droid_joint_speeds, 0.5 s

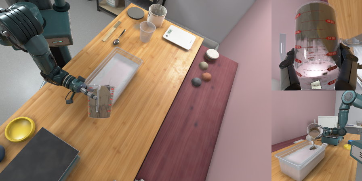R joints 25 -63 52 130 -12 -85 -153, 514 264 1039, 63 77 -11, -42 22 -88, 101, tips 0 -57 123, 10 57 122, -10 60 123. Torso joints 756. Camera 821 257 1674, -42 24 -87, 26 96 14

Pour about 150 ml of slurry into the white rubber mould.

[0.00, -0.01, 0.01, 0.00, 0.01, -0.03, -0.03, 0.18, 0.000, 0.000, 0.000, 0.000, 0.000, 0.000, 0.000, 0.000, 0.000, 0.000]
